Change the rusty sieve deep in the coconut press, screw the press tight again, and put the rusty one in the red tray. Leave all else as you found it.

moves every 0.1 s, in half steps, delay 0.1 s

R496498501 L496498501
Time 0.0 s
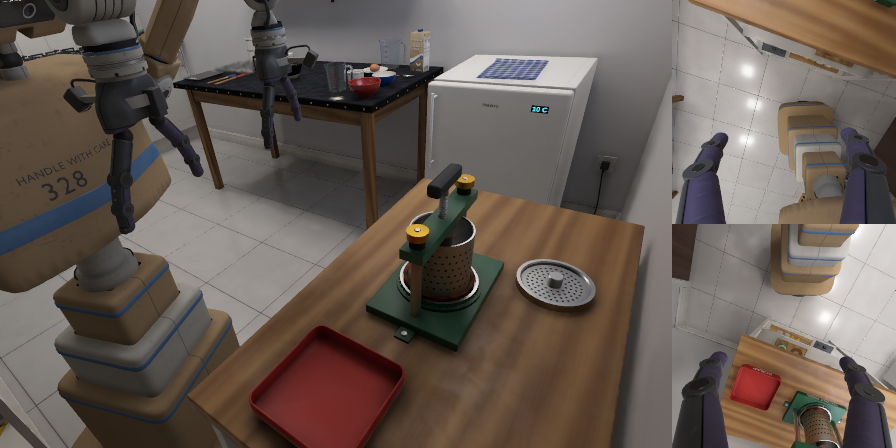C533 R437553367500600500529500596126t500426646i500574647e383481346 L468559440500600500472500404126t500575646i500426647e430487482

R496492501e510502499 L496492501
R496478501e517496495 L496478501e498482494
R498462499e522486496 L498460499e498468492
R498450499e521476500 L498448499e495458491
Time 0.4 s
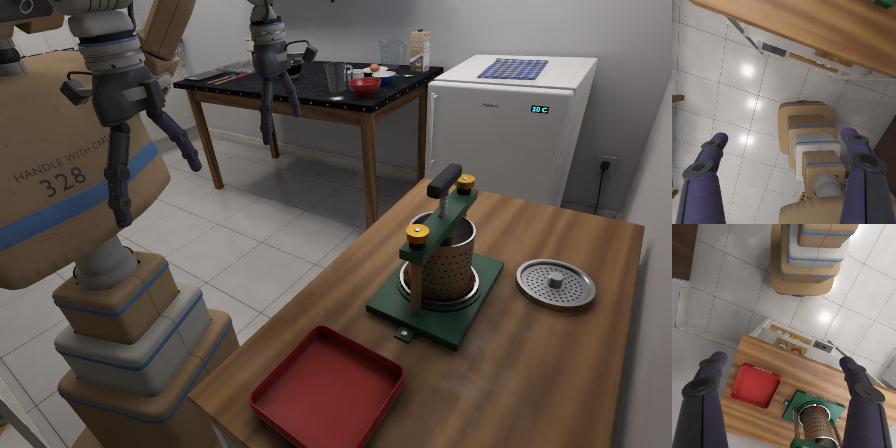C533 R437549367500600500528500596126t500426646i500574647e384481345 L468555440500600500471500404126t500575646i500426647e429485482

R498446501e513466509 L498444501e493454490
R496446501e506460513 L496448501e495456489
R496456501e504462507 L496456501e498460492
R498472501e507468496 L498472501e506466498
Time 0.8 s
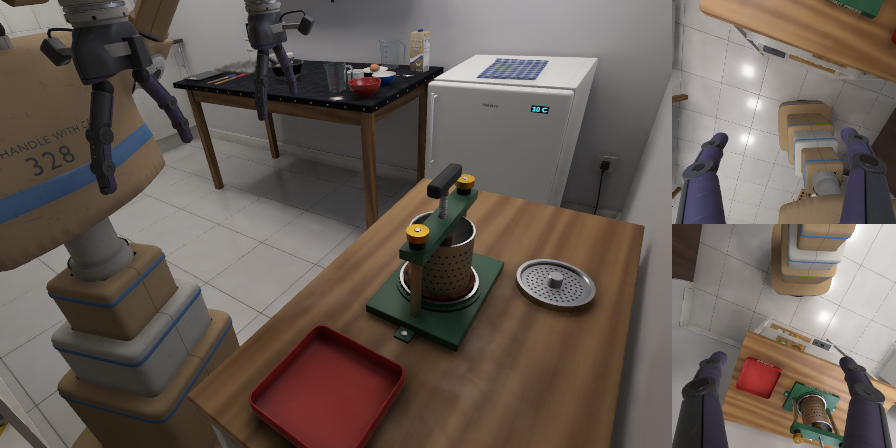C533 R437538367500600500529500596126t500426646i500574647e386473346 L468544440500600500471500404126t500575646i500426647e427474481

hold
hold
hold
hold
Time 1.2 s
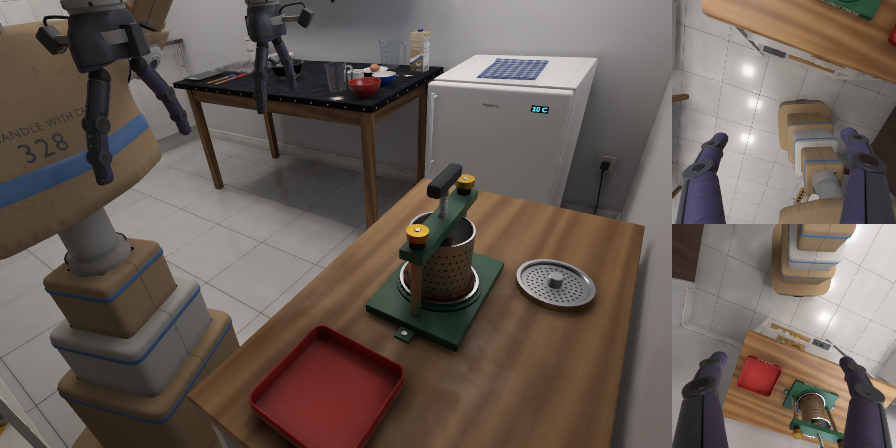C533 R437536367500600500528500596126t500426646i500574647e387469345 L468542440500600500472500404126t500575646i500426647e428470481

hold
hold
B503503498
B509507494
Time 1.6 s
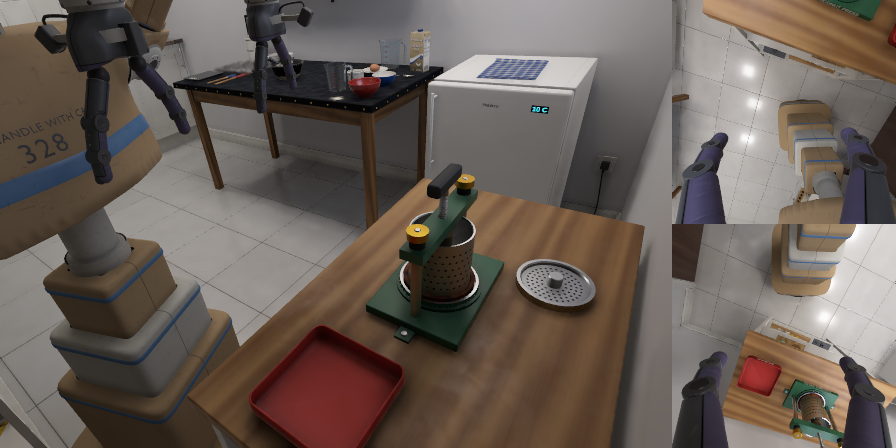C533 R437536367500600500529500596126t500426646i500574647e386469345 L468542440500600500471500404126t500575646i500426647e428470481

B515511489
B521514485
B526518482
B531522479
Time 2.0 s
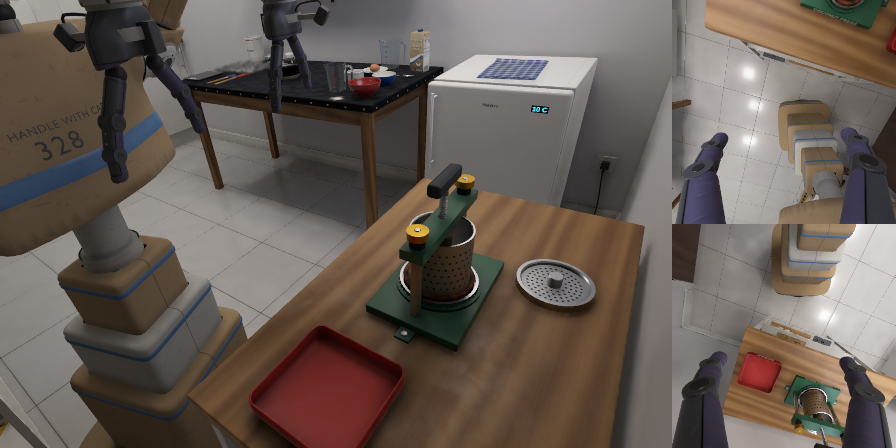C533 R443536367500600500532500595126t500426646i500574647e391469347 L477542438500600500468500405126t500575646i500426647e436470481

B535525476
B538527473
B541529472
B544531470
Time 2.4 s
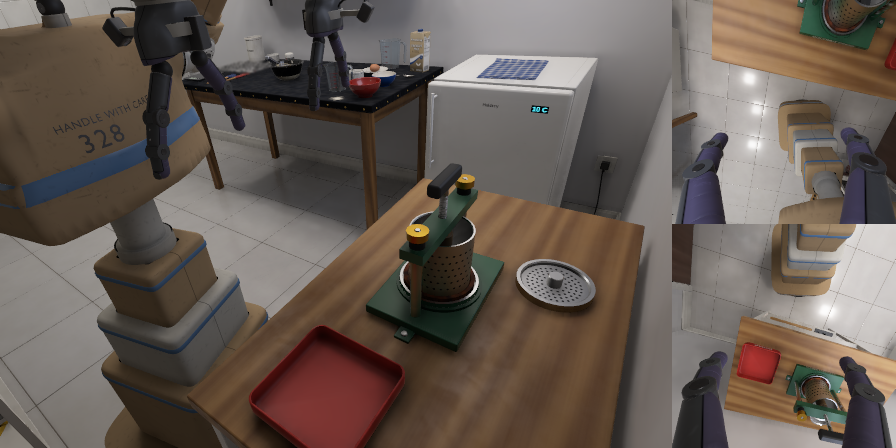C533 R457536366500600500539500592126t500426646i500574647e403469350 L496542435500600500461500408126t500575646i500426647e457470481

B545532469
B545532469
B545531469
B543530470
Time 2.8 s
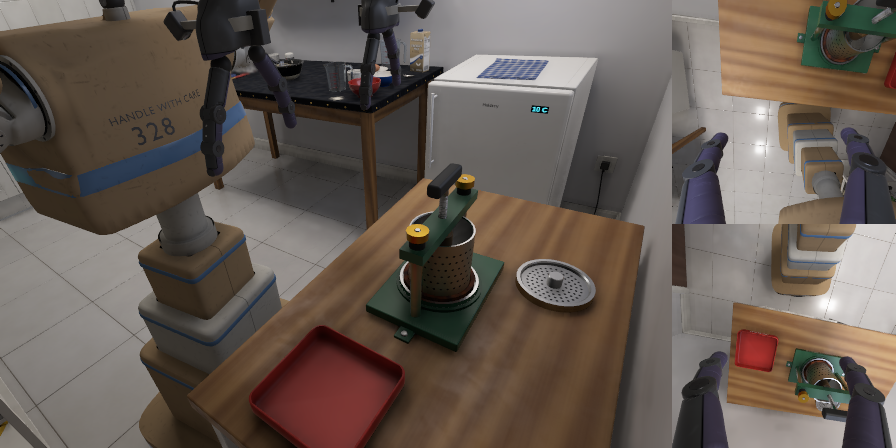C533 R474536364500600500547500588126t500426646i500574647e418469353 L519542429500600500453500412126t500575646i500426647e484470478

B540529472
B538527474
B535524476
B530522479
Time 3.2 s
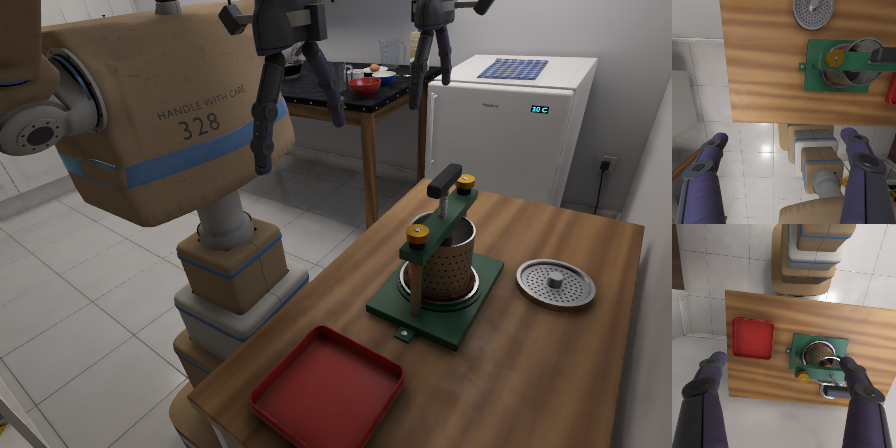C533 R488536361500600500555500584126t500426646i500574647e432469354 L538542422500600500445500416126t500575646i500426647e509470474

B525519482
B519514487
B514510490
B508505494
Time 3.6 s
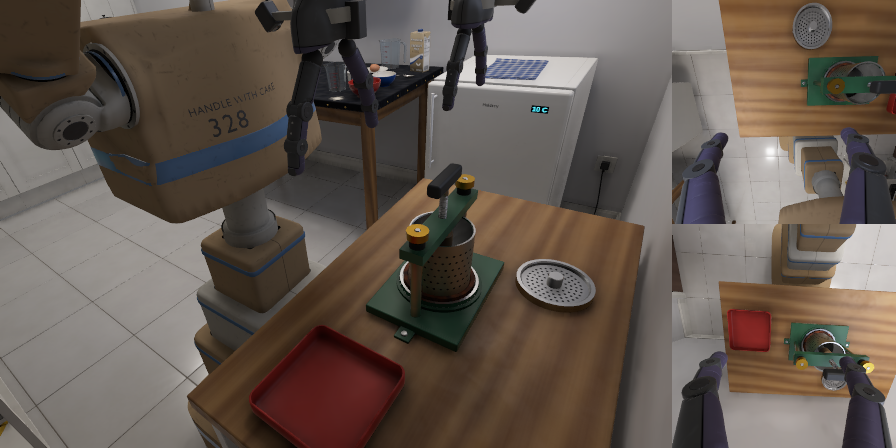C533 R497536359500600500559500581126t500426646i500574647e441469354 L550542417500600500441500419126t500575646i500426647e525470470

hold
hold
hold
hold
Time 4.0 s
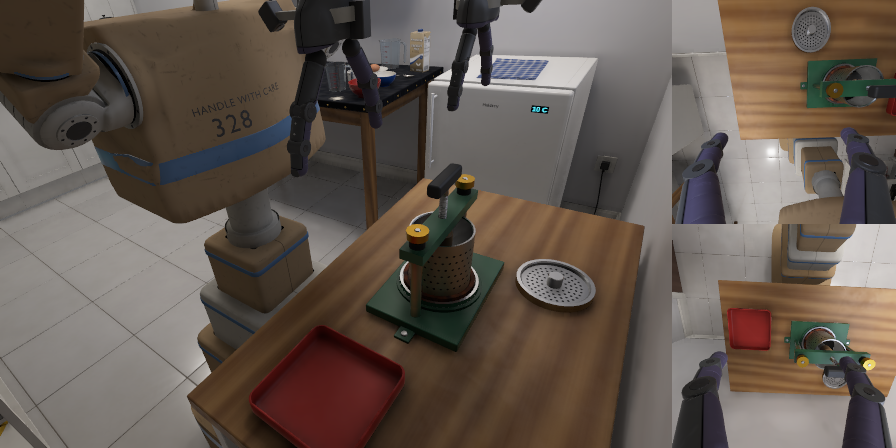C533 R497536358500600500559500581126t500426646i500574647e442469354 L551542416500600500441500419126t500575646i500426647e527470469

hold
R511498503499476498500t500509500i500491500e505496515 L492498488501476502500t500491500i500510500
R523498506496450495500t500512500i500488500 L482498476504450505500t500488500i500512500e485512463
R529498506496440493500t500511500i500489500 L479498471504440505500t500489500i500511500e483512457
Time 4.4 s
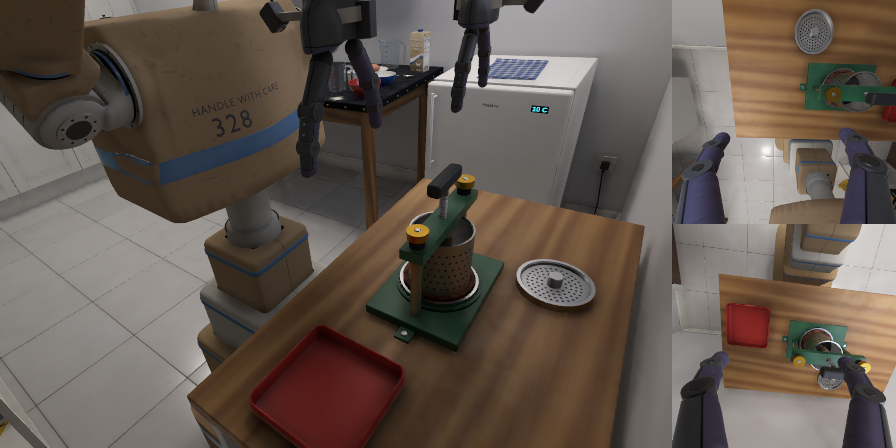C533 R499536358501600499549500587122t500430647i500569647e442468355 L550542414499600500451500413122t500570647i500431647e527470467

R529500506498442492500t500507500 L481498472502440506500t500493500i500501500e485512463
R529502506500440492500t500507502i500485502 L479498471500438506500t500493502i500515502e488512468
R527506507500440492500t500498500i500497500 L479498473500440506500t500502500i500504500e491514471
R525510505500440492500t500499499i500499499 L481498472500440506500t500501499e495514476
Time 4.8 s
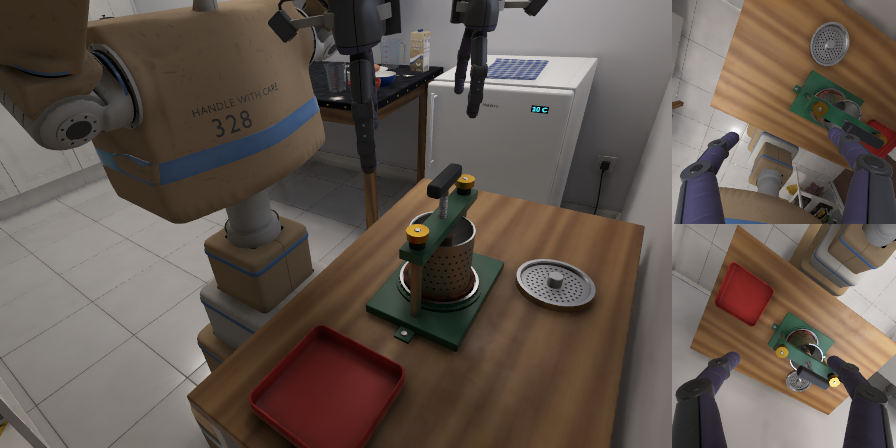C533 R506537359506600500506500600098t500441647i500556648e444468359 L546542407494600500494500400099t500559647i500443648e524472460

R524516503500440492500t500500498 L481500472500438506500t500500498e500514479
R520520504502440493500t500510501i500485500 L482502474498440507500t500491501i500513500e507512488
R514522504502442493500t500526500i500462497 L480506475496442507500t500475501i500537497e513514496
R509526503504442493500t500499500i500503500 L480512477495440506500t500501500i500497499e521516502
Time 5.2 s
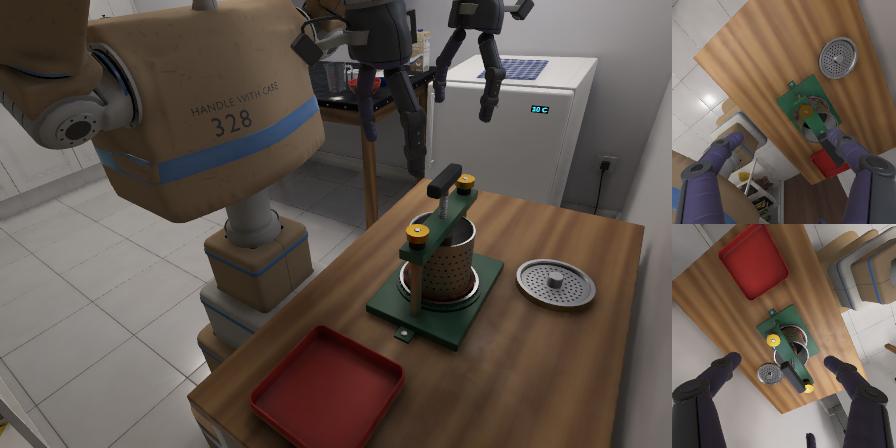C533 R512541360510599504461500592089t500445647i500550647e445469357 L543543401490599496539500408090t500556647i500449648e523474456

R507528502504442493500 L483514478495440506500t500507499i500486499e525516505
R504530501505442494500 L486520481495442506500e530516510
R502532499505448494500t500495499 L488528487495448506500t500505499e533520511
R500546500503468497500 L489548491497468503500
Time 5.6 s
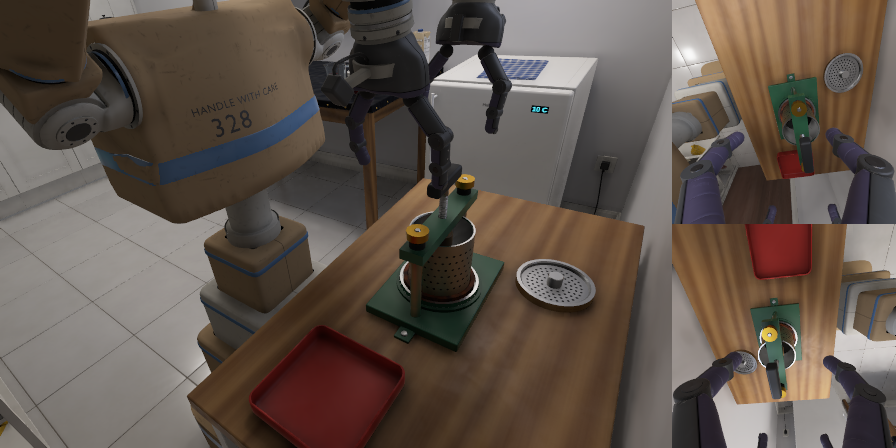C533 R513548360511599512426500567097t500442646i500556647e445472353 L539547396489599488574500433097t500558647i500444647e529477458

R497560503500488500500 L491564492
R497564503 L495568497
R496562501 L496566501
R498552501 L499554502
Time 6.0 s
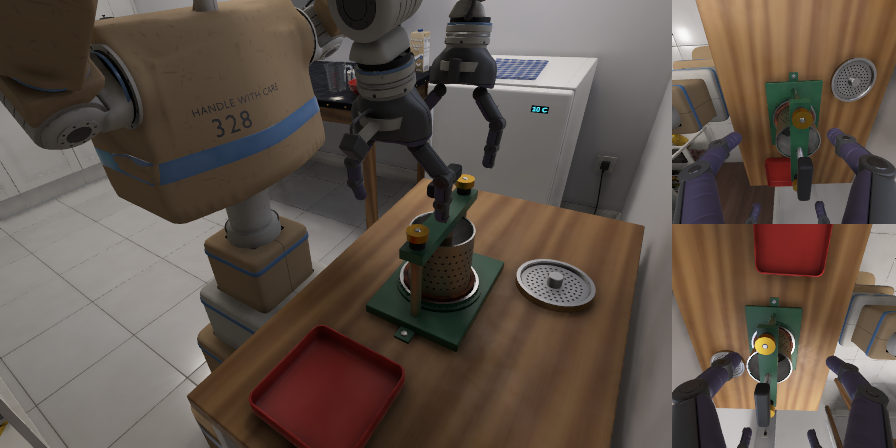C533 R513561360510599514420499559099t500442646i500557647e448477349 L538561394489598486580501440100t500559646i500442647e536484459

R499544502 L497544503
R497524503 L497524503
R497506503
hold
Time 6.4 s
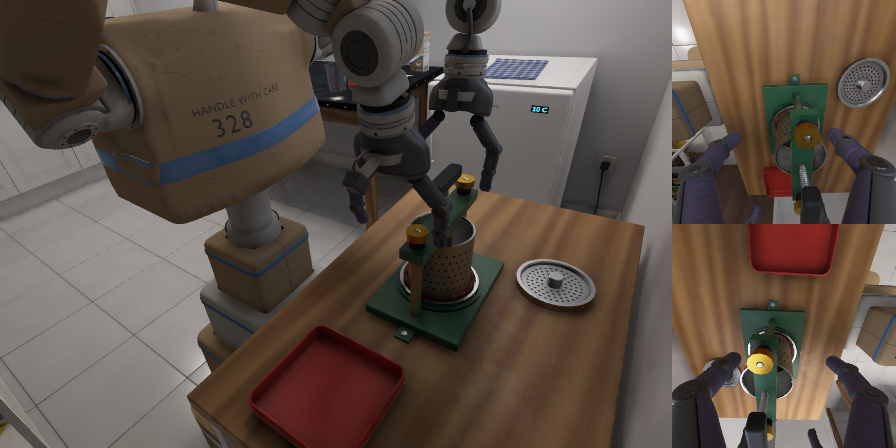C533 R513569360510599514420500560099t500442646i500557647e450482346 L538569394489598486580500440100t500559646i500442647e540490459

hold
R498498501 L499498502
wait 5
R496494501 L497496503
hold
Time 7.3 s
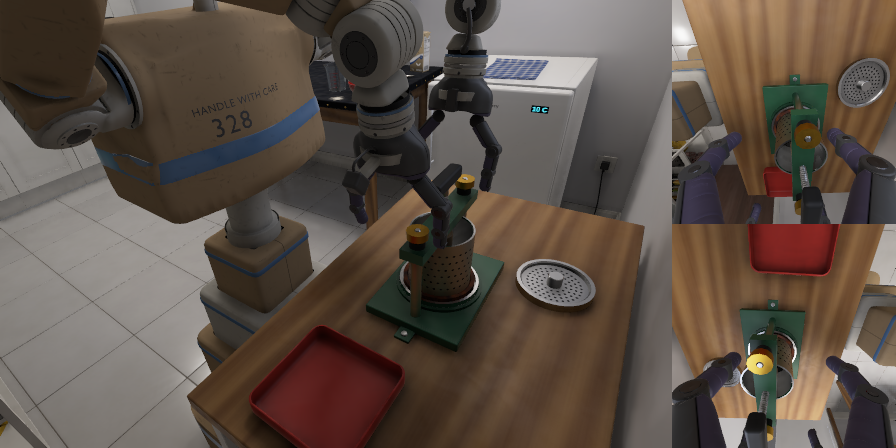C533 R513569360510599514420500560099t500442646i500557647e450482346 L538569394489598486580500440100t500559646i500442647e540490459

R497496503
hold
hold
R489500533 L489498533
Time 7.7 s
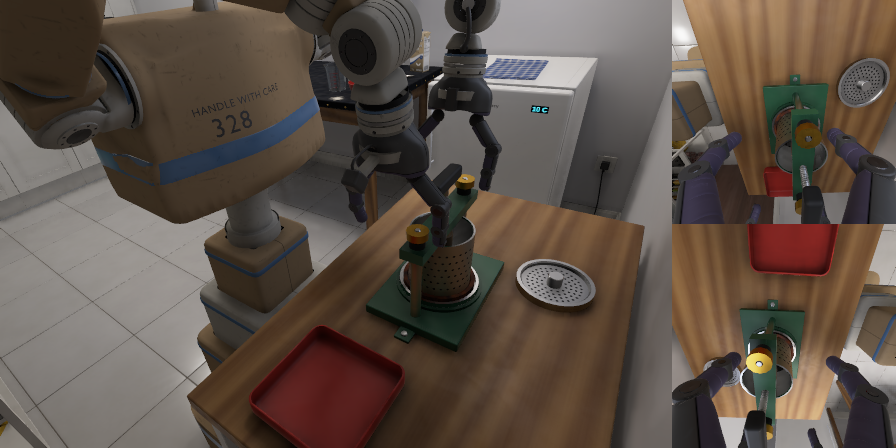C533 R513569361510599514420500560099t500442646i500557647e450481346 L538569394489598486580500440100t500559646i500442647e540490459

R479500563 L479498561
R465498558499500498500 L463498559
R450496536 L448498535
R444496494t500508502 L444496494t500494501
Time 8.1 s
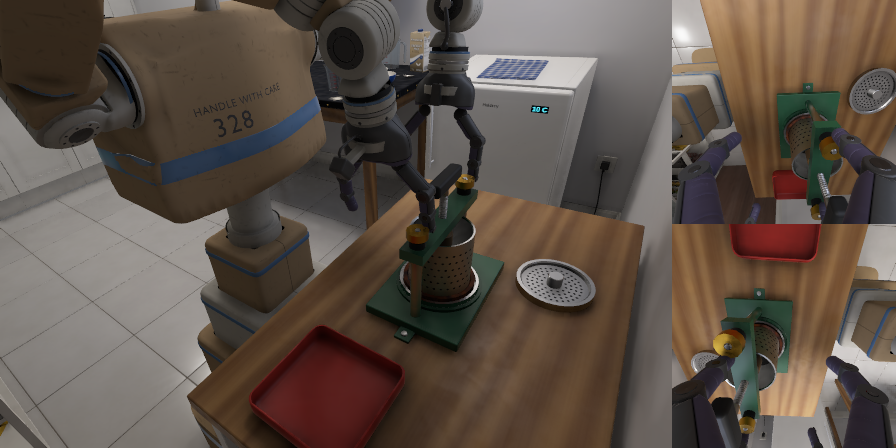C533 R509569371511599513419501559105t500436645i500557647e449480346 L534569404490598486580500441105t500564645i500442647e544489467

R456498459t500506501 L454494457t500493501
R487500441 L485498442t500497500
R520500448e511506501 L521500452
R543498483t500496500 L545500482t500502500
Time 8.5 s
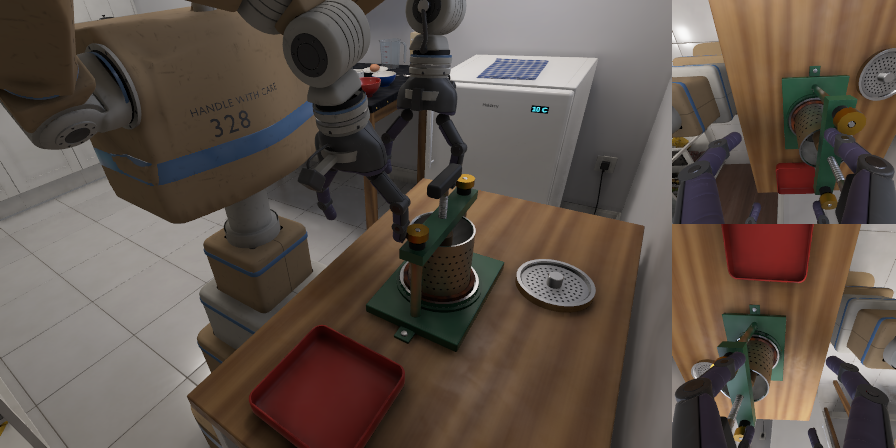C533 R503569363511598514420500560094t500447647i500558647e443479340 L527569396489599487580500440095t500553646i500442647e541489461

R552496514 L553498511t500505500
R538496543t500494499 L540498542t500506500
R513496563t500499500 L517498564t500501500
R477496555500498500500 L477496557
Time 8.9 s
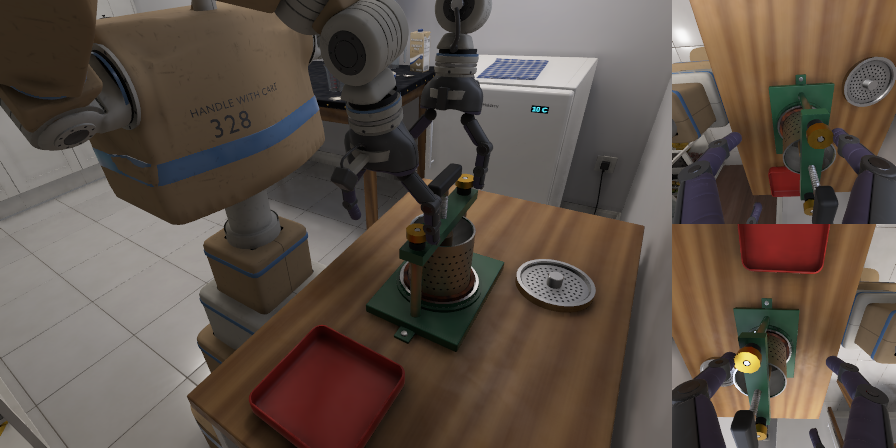C533 R512569365510599514420500561104t500437645i500558647e449481345 L536569398489598486579500439105t500563645i500442647e542489462

R450496530t500506501 L449494532t500495501e502492514
R445496491t500508501 L445496491t500495501
R454498459 L456496457t500495500
R485500444t500502500 L487498443
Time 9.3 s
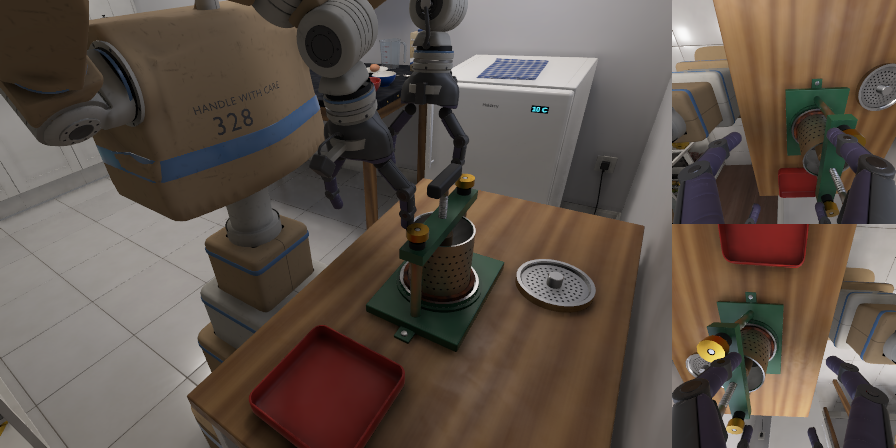C533 R504568369511599513419501559097t500444646i500558647e445479343 L528568403490598486580500440099t500557647i500442647e543488467

R519500451t500499500 L521500452t500501500
R545498482t500497500 L545498482t500504500
R550496514t500495500 L552498514t500506500
R537494545t500494499 L540498542t500506499
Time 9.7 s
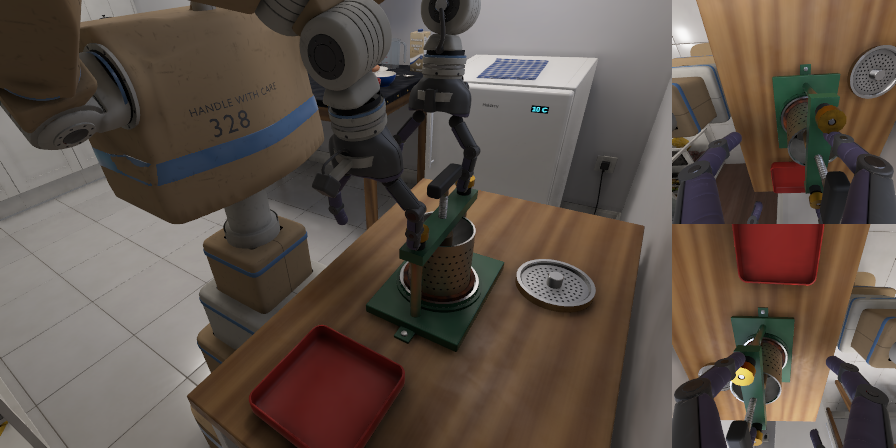C533 R508569360510599514421499561097t500444646i500558647e446480341 L532568394489598486579500439098t500557647i500442647e539489459

R510496562 L516498560
R476496553e493490506 L477496555t500497500
R451496531t500506501 L450496534t500495501
R444496494t500508502 L446496493t500494501
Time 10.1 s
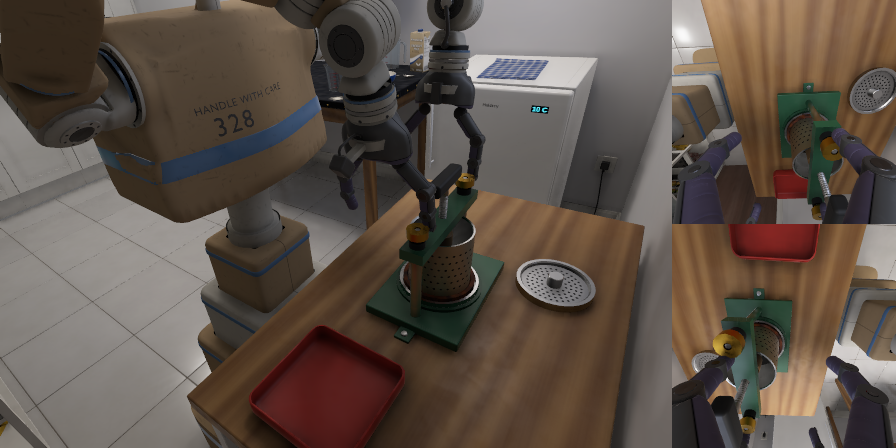C533 R509569371510599514420500560105t500436645i500558647e449480346 L533569404489598486580500440105t500564645i500442647e544488467

R455498461t500507502 L458496456t500494501
R485500442 L487496443
R519500451 L521498452
R543498483t500496499 L545500482t500503500
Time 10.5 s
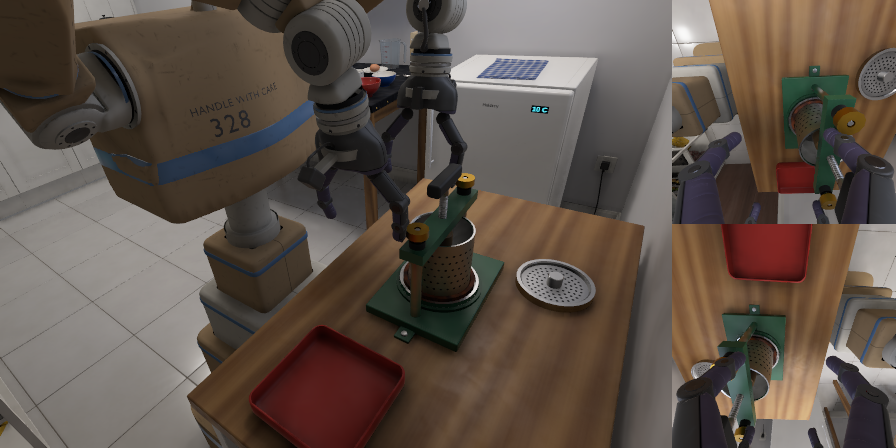C533 R503568362511598514420500560094t500447647i500558647e443479341 L528568396489599487580500440095t500554646i500442647e540489461

R550496514t500495499 L552498514t500506500
R537494545t500494499 L539498545
R511496564t500498500 L515498562t500501500e522492546
R477496555t500502500 L477496555t500497500
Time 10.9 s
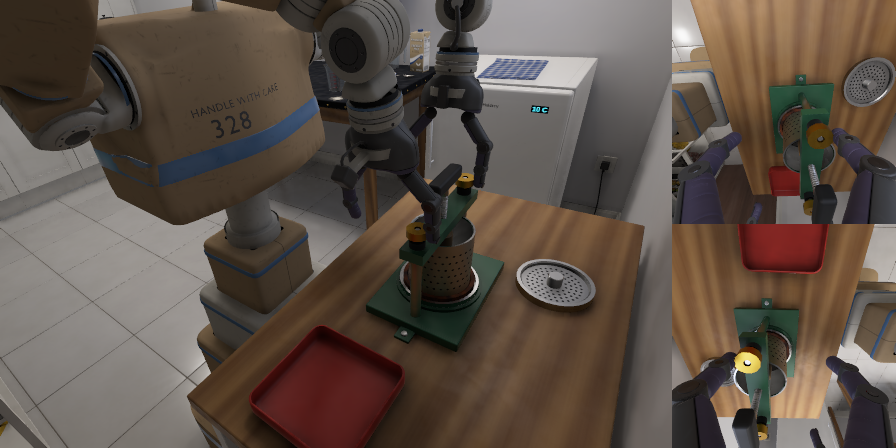C533 R512569365510599514421500561104t500437645i500558647e449481345 L536568398489598486580500439105t500563646i500442647e542489462

R449496532t500506501 L449494532t500495500
R444496494t500508501 L445496491t500495500
R454498459t500507501 L456496457t500495500
R485500444 L487498443t500499500
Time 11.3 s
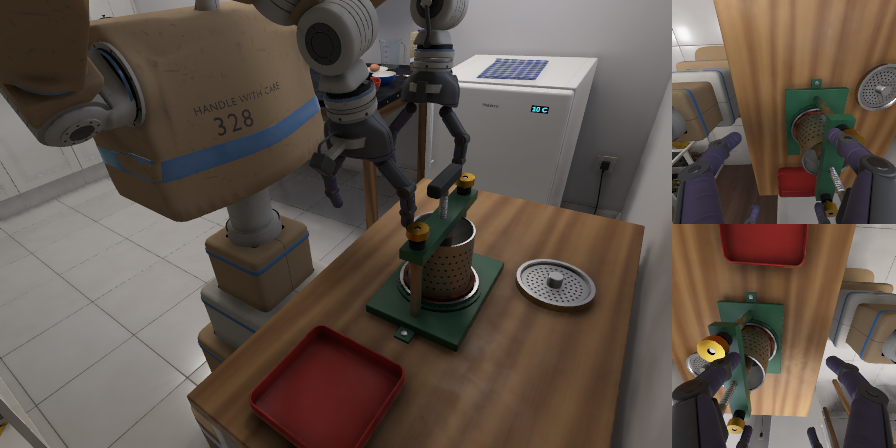C533 R504568369511599513419501559097t500444646i500558647e445479343 L528568403490598486580500441098t500557646i500442647e543488467

R521500452t500499500 L524500453
R552498478t500496500 L552498478t500503500
R563496502t500495500 L565498499t500506500
R546496513t500494500 L547500511t500506500
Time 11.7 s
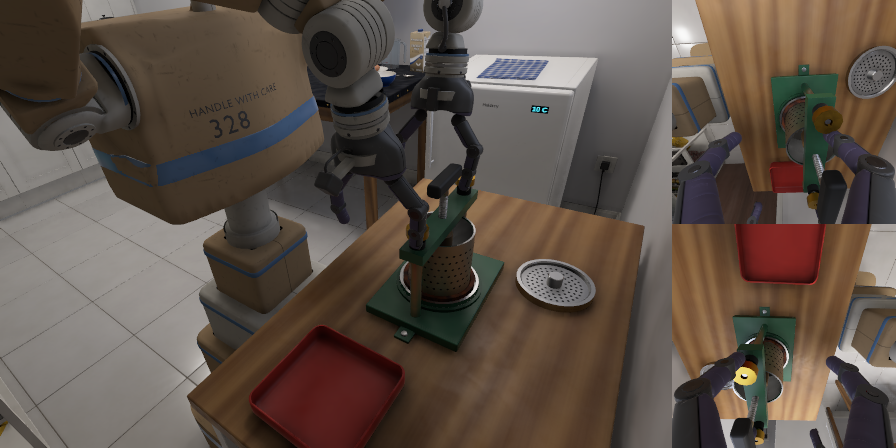C533 R509568360510598514420499561097t500444646i500558647e446481341 L533568393489598487579500439097t500556646i500442647e539489459

L517498509
Rt500499500 Lt500501500
Lt500499500
hold
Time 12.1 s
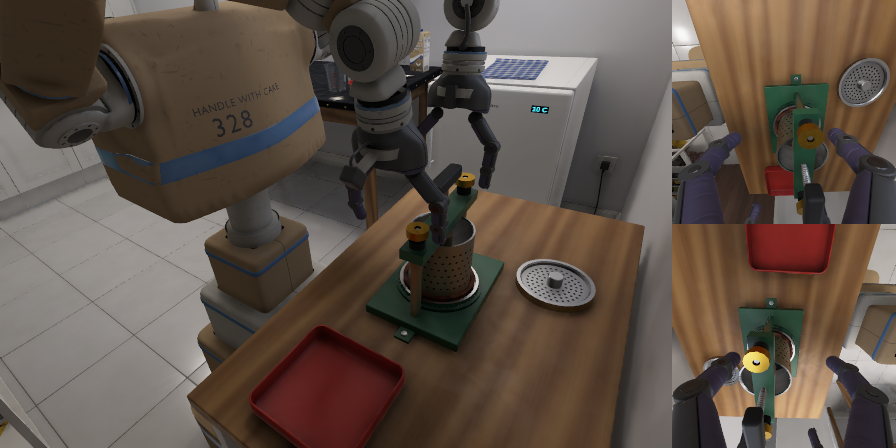C533 R513568362510599514420500560100t500441647i500558647e450482345 L538568395489598486580500440101t500560646i500442647e540489459

hold
hold
hold
R490498530e503494510 L491498532
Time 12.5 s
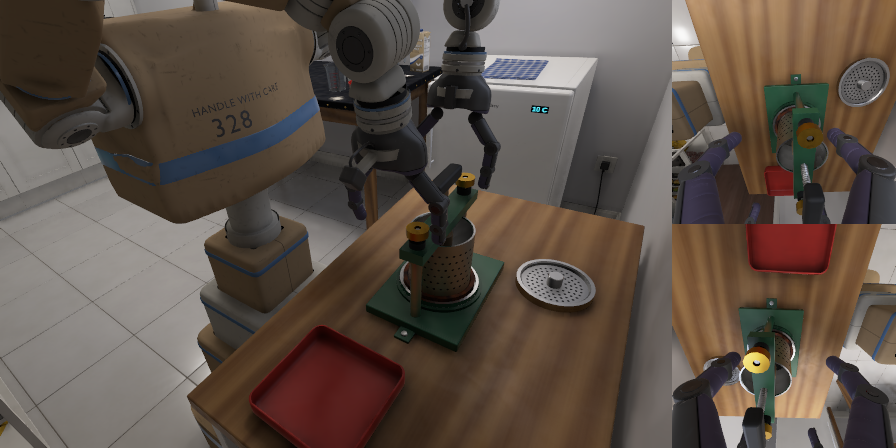C533 R513568361510599514420500560100t500441646i500558647e450482345 L538568394489598486580500440100t500559646i500442647e540489459

R481498556 L482498558
R466496554 L467498556
R452496533t500506501 L450498534
R444496494t500509501 L443496496t500493501
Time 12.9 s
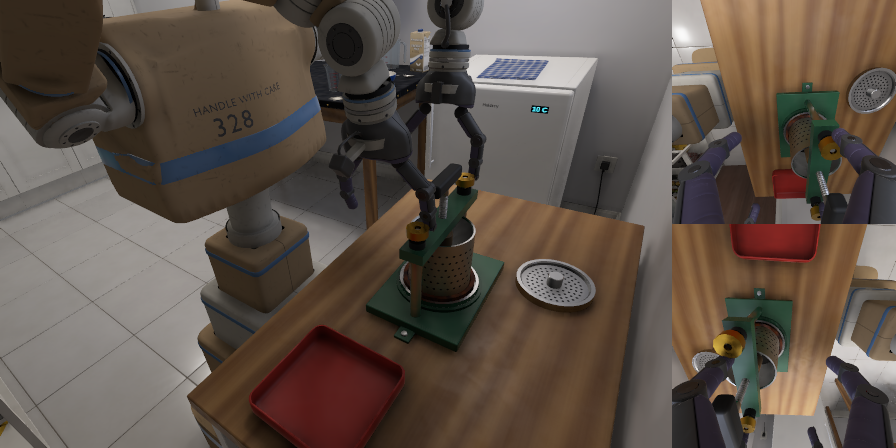C533 R509568371511598514420500559106t500435645i500558647e449480346 L534568404490598486580500441105t500564645i500442647e544488467

R455498461t500507500 L452496460t500493501
R485500442 L484498440t500496500
R519500451 L520500450t500499500
R544498480t500496500 L545498482t500502500
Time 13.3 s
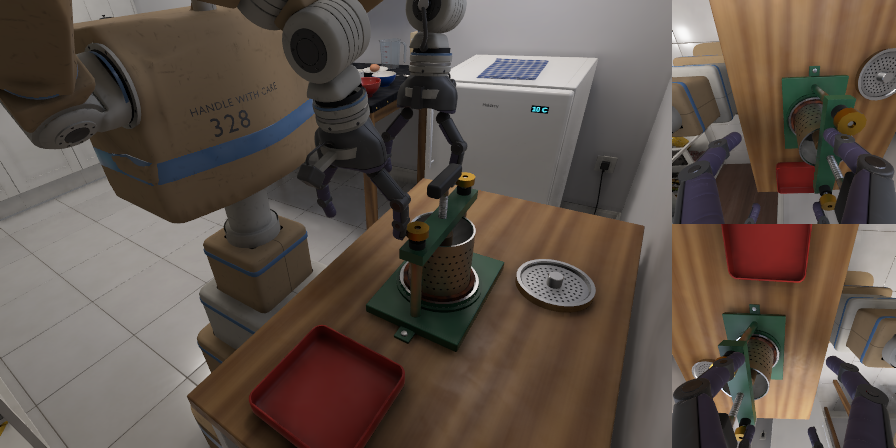C533 R503568363511598514420500560095t500446646i500558647e443479340 L527568396489599487580500440094t500552646i500442647e540488461

R550496514t500494500 L552498514t500507500e505498509
R538496543t500493500 L540498544t500507500e516494533
R512496561t500498500 L515498562t500502500
R477496555t500502501 L477496555t500497500
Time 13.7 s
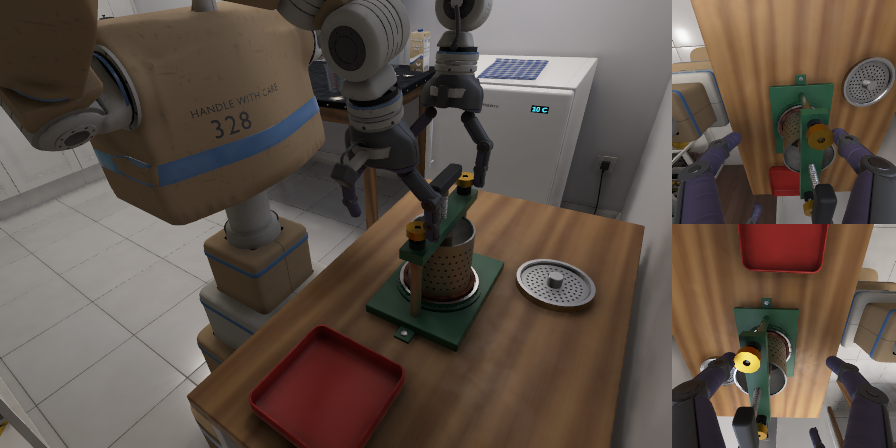C533 R512568365510599514421500561104t500436645i500558647e449481345 L536568398489598486580500439105t500563646i500442647e541488462

R449496532t500505501 L449494532t500495500
R443498492t500507501e470490476 L443496492t500494501
R454500459t500507501e469492474 L456496459t500495501
R488500445 L487498443
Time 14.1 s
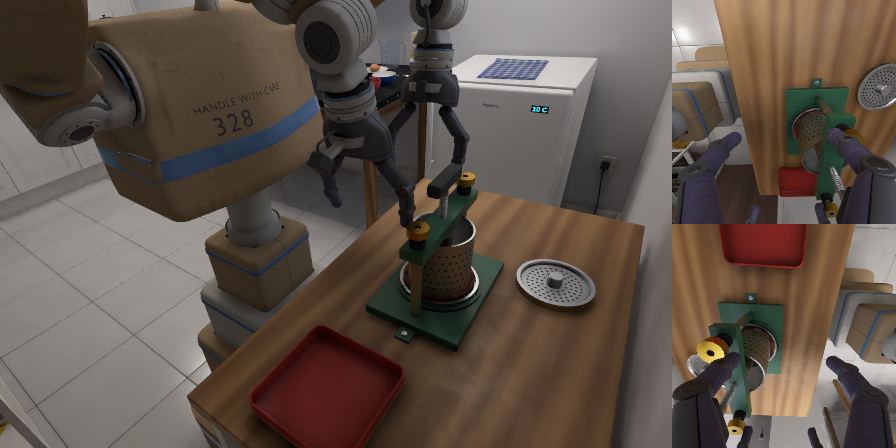C533 R503567369511599513420501560098t500443646i500558647e445479343 L528568403490598486580500440099t500557646i500442647e543487467

R522500454 L522500454t500501500
R543500483t500498500 L545500482
R548498515t500497500 L552500514t500506499
R534496544t500498500 L540498542t500506499
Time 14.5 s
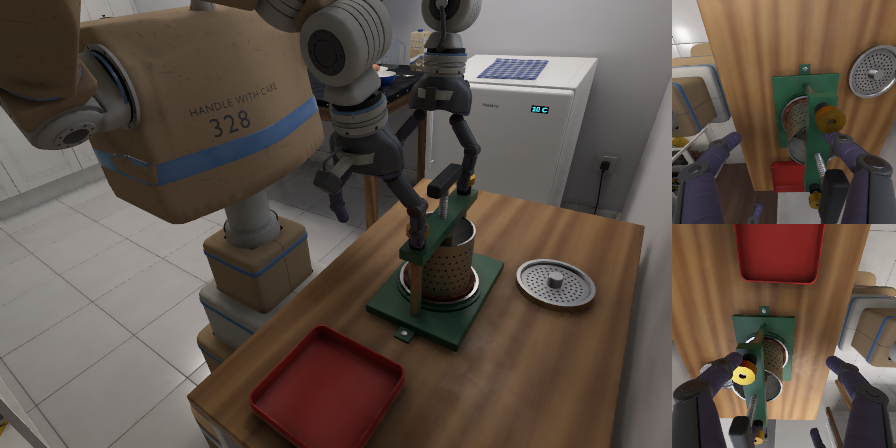C533 R508568360510598514420500561099t500441646i500558647e445480341 L532568394489598486579500439098t500556647i500442647e539488459

R508496560 L514496561
R473496550t500504500 L474496554
R449498526t500505500 L448496530t500496501
R445500491t500505500 L445496491t500495501
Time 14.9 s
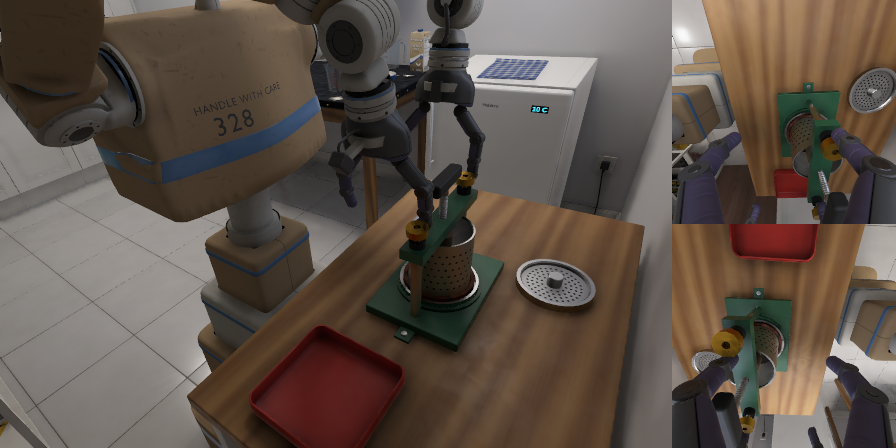C533 R509568371510599513420500560101t500440646i500558647e449480345 L533568404490598486580500440105t500563645i500442647e543488467

R459498462 L458496458t500494501
R489498449 L490500447
R520498454t500498500 L522500456
R543498485 L543500485t500503499
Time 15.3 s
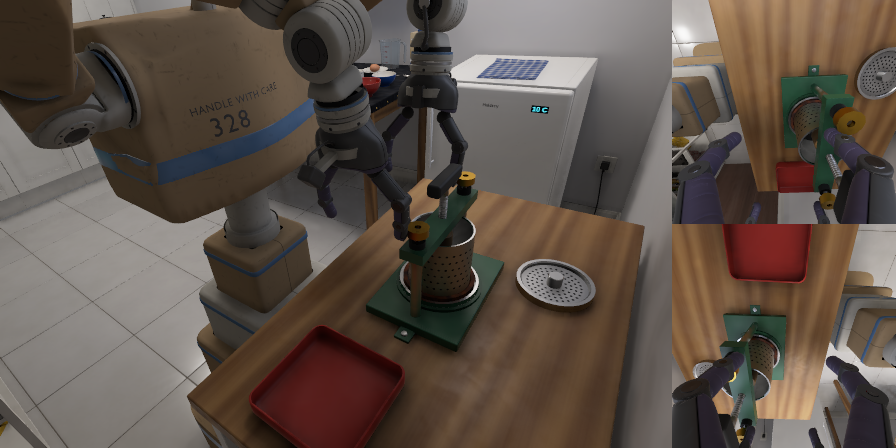C533 R503568363511598514420500560096t500445646i500558647e443480340 L528568396489599486580500440096t500555647i500442647e540488461

R551498510t500496500 L552500507t500504499
R538496516t500498500 L541498513
R523496501 L525496501
R529494479 L529492479
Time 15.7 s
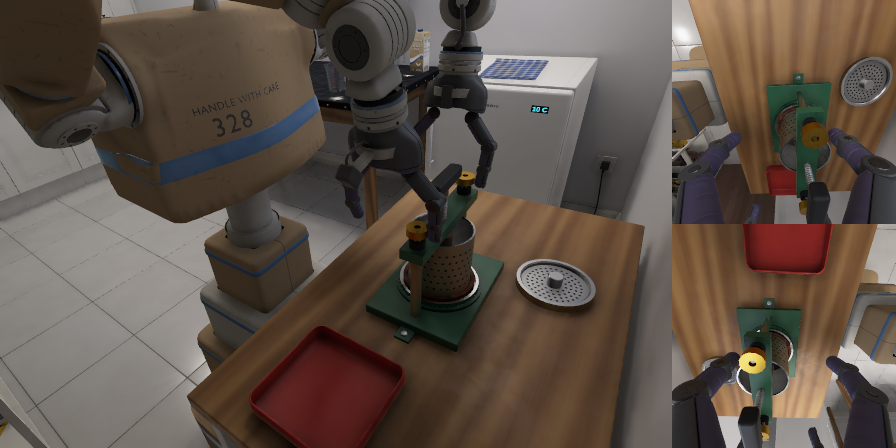C533 R513568362510599514420500560100t500441646i500558647e449482344 L537568395489598486580501440101t500559645i500442647e540489460

R540492465t500501500 L540492465
R529494477 L529494477
L510496493
R499496502
